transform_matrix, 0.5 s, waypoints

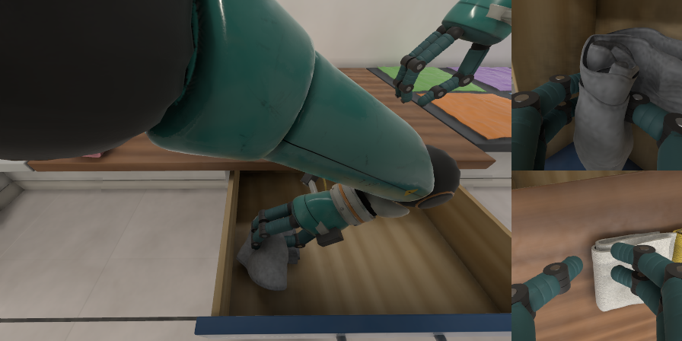R 525 -297 900, 1 23 -97, 8 97 23, 25, tips 0 -21 145, 12 21 147, -12 20 146. L 331 -15 721, -1 71 -70, 0 -70 -71, 16, tips 0 21 146, 12 -12 147, -12 -12 147. Base. Head 0 45. Camera 189 0 1037, 71 0 -71, 0 -100 0
right matrix: -0.997 0.077 0.007 0.525 0.077 0.970 0.232 -0.297 0.011 0.232 -0.973 0.900; gripper: 0.025; thumb: 0.000 -0.021 0.145; index: 0.012 0.021 0.147; middle: -0.012 0.020 0.146
left matrix: 1.000 0.000 -0.007 0.331 0.005 -0.705 0.709 -0.015 -0.005 -0.709 -0.705 0.721; gripper: 0.016; thumb: 0.000 0.021 0.146; index: 0.012 -0.012 0.147; middle: -0.012 -0.012 0.147
base: 0.000 0.000 0.000
head: 0.001 0.785

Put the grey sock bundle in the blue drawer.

right thumb: 0.000 -0.022 0.145; index: 0.012 0.020 0.147
left matrix: 1.000 0.004 -0.004 0.335 0.006 -0.663 0.749 -0.005 0.000 -0.749 -0.663 0.711; gripper: 0.013; thumb: 0.000 0.020 0.145; index: 0.012 -0.011 0.147; middle: -0.012 -0.010 0.147
